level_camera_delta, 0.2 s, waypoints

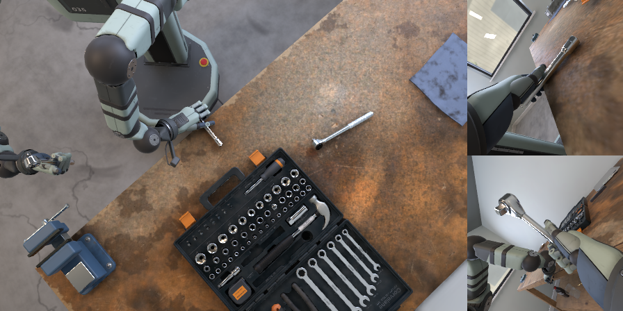R -408 812 112, 70 -32 64, 69 5 -72, 0, tips 54 81 66, 19 36 48, 4 36 44, -10 35 41. L -115 1012 215, 19 97 15, -74 25 -63, 0, tips 54 -81 67, 19 -68 88, 4 -71 93, -11 -66 89. Camera 984, 0 99 11, 100 0 0

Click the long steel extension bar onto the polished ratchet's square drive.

R500500500500500500500t500500501i500502498m500502500r500502499 L495501496500500500500t500500499i500500500m500500500r500500500
